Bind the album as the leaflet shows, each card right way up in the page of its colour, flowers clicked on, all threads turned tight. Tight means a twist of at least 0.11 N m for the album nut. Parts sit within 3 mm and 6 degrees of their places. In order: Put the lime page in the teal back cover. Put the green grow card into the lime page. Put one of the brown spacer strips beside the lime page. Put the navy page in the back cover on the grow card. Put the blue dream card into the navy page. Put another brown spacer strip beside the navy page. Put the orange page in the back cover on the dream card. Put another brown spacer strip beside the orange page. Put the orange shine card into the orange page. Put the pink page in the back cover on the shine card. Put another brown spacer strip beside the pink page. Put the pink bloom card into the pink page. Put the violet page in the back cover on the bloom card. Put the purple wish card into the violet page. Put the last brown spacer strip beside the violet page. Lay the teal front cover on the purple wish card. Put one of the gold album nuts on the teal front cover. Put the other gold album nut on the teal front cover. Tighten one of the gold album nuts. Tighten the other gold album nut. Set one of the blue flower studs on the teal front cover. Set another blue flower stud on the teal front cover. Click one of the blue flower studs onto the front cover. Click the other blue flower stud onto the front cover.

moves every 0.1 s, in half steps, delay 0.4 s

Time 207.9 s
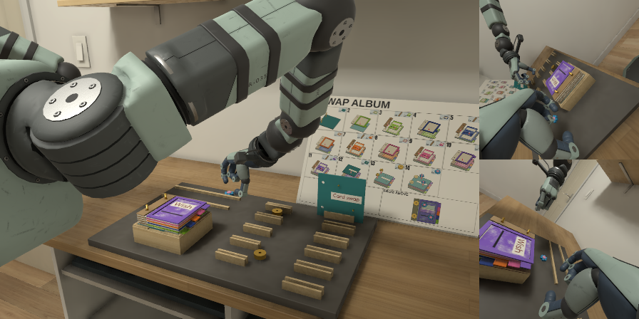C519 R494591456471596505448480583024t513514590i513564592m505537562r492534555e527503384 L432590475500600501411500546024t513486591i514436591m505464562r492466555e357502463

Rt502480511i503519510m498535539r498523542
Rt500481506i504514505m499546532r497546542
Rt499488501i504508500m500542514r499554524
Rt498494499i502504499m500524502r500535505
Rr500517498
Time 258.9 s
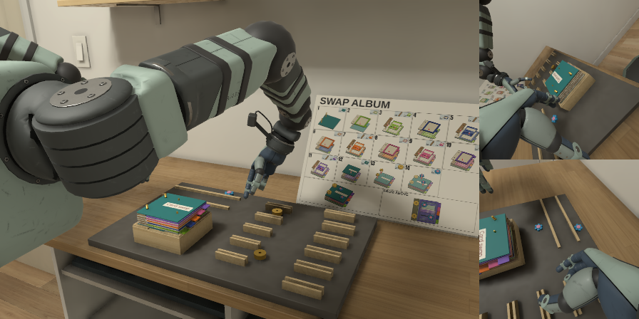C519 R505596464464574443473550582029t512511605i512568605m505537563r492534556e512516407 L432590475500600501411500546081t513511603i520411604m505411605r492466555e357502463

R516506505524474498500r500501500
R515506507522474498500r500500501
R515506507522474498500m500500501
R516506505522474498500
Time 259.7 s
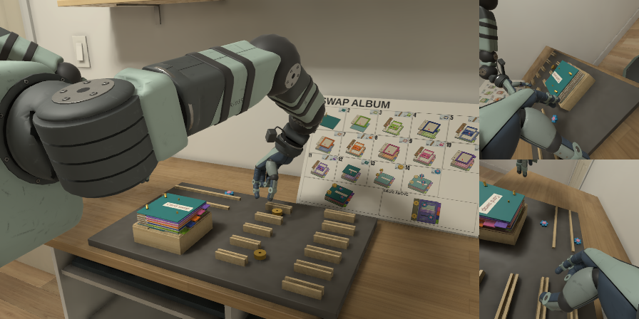C519 R513600468487591462441524577024t512514605i513564605m505537562r492534556e513520406 L432590475501600501411500546081t513511603i520411604m505411605r492466555e357502463

R514508503522476498500
R512508503522476498500
R508510501520478498500
R504510496516480499500
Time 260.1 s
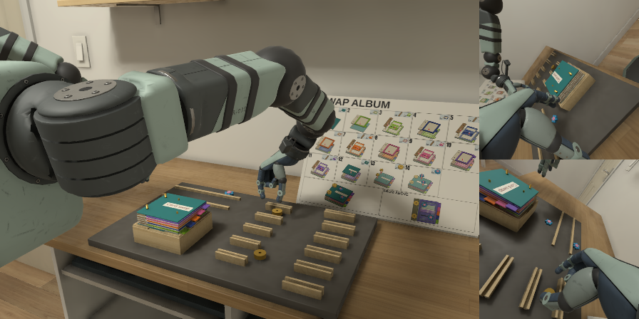C519 R517602471494597477427512567024t512514605i513564605m505537563r492534555e515525405 L432590475500600501411500546081t513511603i520411604m505411605r492466555e357502463

R500512494516482499500
R498512496514484499500
R498510496512488499500
R498504496508494499500
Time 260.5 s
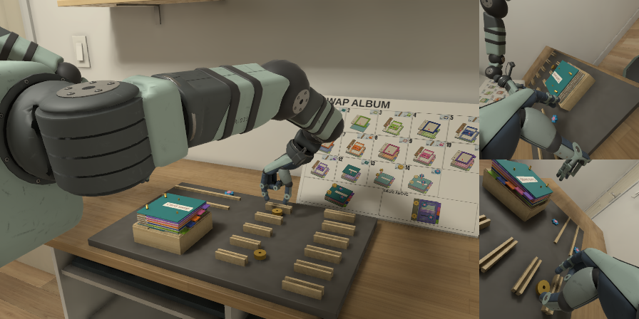C519 R520604472499600492416504554024t512514605i513564605m505537563r492534555e517530404 L432590475500600501411500546081t513511603i520411604m505411605r492466555e357502463

R496500496
hold
hold
hold
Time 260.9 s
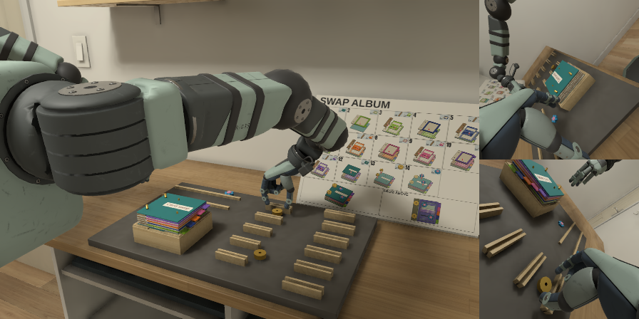C519 R520607472500600501411499545024t512514605i513564605m505537563r492534555e518533404 L432590475500600501411500546081t513511603i520411604m505411605r492466555e357502463

hold
R498510496498498500500
R500522496
R500524496498498500500
R498518496
hold
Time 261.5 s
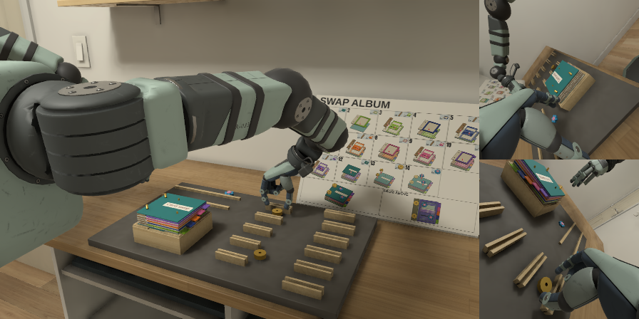C519 R520607472500600502410499545024t512514605i513564605m505537563r492534555e518533404 L432590475500600501411500546081t513511603i520411604m505411605r492466555e357502463

R498500496
hold
hold
L481490507
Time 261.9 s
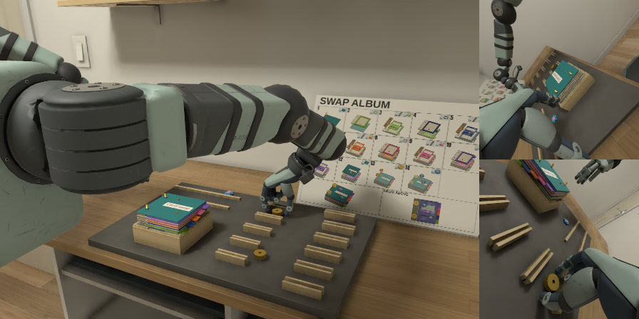C519 R520612472500600500410500543024t512514605i513564605m505537563r492534555e516539404 L432590475500600501411500546081t513511603i520411604m505411605r492466555e357502463

L463484517
L456482519
L463484515
L477490508
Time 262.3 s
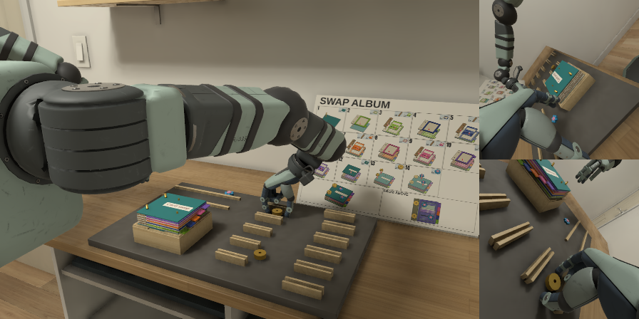C519 R520613472500600500410500543024t513514605i513564605m505537563r492534555e516540404 L431589475500600501411500546081t513511603i520411604m505411605r492466555e357502463

hold
hold
hold
hold
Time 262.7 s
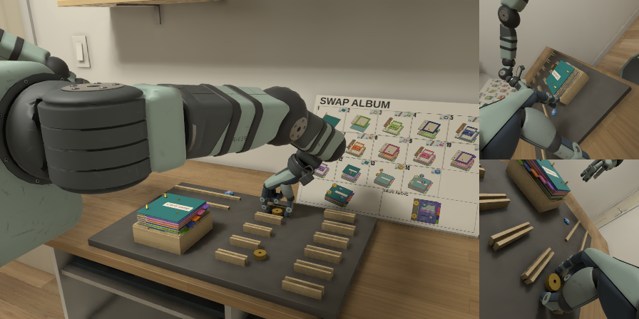C519 R520612472500600500410500543024t513514605i513564605m505537563r492534555e516540404 L423586479501600501411500545081t513511603i520411604m505411605r492466555e351500460

Rt500502500i500498500
Rt500505500i500495500
Ri500495500
Rt500505500i500494500
Rt500505500i500494500
Ri500494500
